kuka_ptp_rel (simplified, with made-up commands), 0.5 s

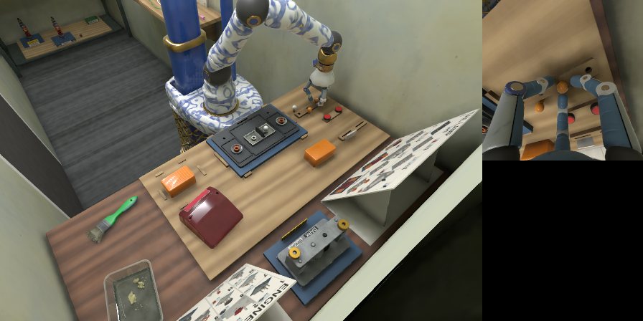R joints 1 28 58 112 -29 56 41, 346 292 804, -1 0 -100, 87 50 -1, 31, tips 0 -24 146, 20 12 147, -20 12 147. Torso joints 364. Base. Camera 878 -520 1574, -49 37 -79, 63 78 -2

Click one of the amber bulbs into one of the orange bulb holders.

GRIP(20.2)
SET_thumb({thumb_x 0.0, thumb_y 4.6, thumb_z 0.0})
SET_index({index_x -4.6, index_y -2.5, index_z 0.0})
SET_middle({middle_x 4.4, middle_y -2.0, middle_z -0.1})
